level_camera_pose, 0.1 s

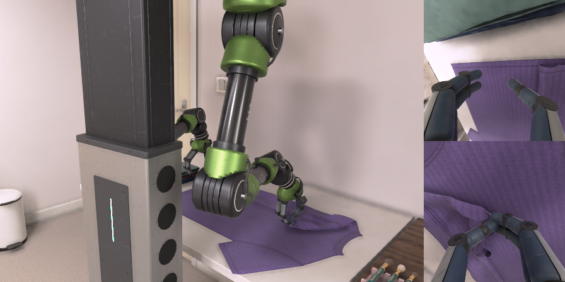R 268 546 1085, 11 99 11, -90 15 -41, 0, tips 0 -1 140, 12 2 143, -12 5 144. L -65 504 1447, -23 94 -24, 82 32 47, 44, tips 0 31 146, 12 -29 147, -12 -30 147. Base. Camera 590, 0 25 97, 100 -1 0
R567637521511599511410515459000t500500500i500500500m500500500 L484626612477594476582532547044t500500500i500500500m500500500 B500500500

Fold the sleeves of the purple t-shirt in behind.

R566638519512598513412517455000t500515491i500488494m500485493 Lm500501500
